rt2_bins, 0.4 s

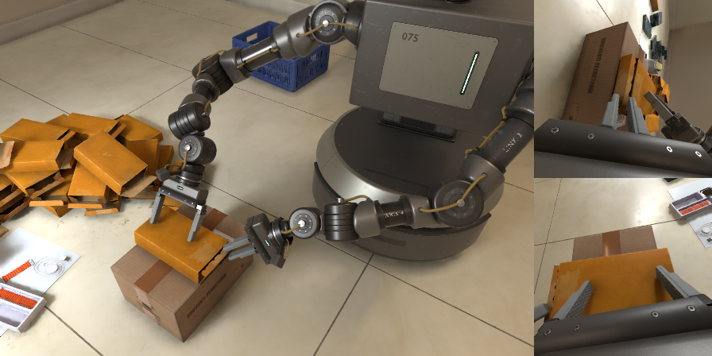R 554 -476 205, 66 -4 -75, -5 -100 0, 110. L 542 -313 187, 39 -78 -49, -8 -57 82, 16. Camera 1032 26 968, -66 -33 -67, -44 90 0

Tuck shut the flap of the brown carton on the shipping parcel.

0 128 128 128 128 128 128 0 128 124 131 128 128 128 219
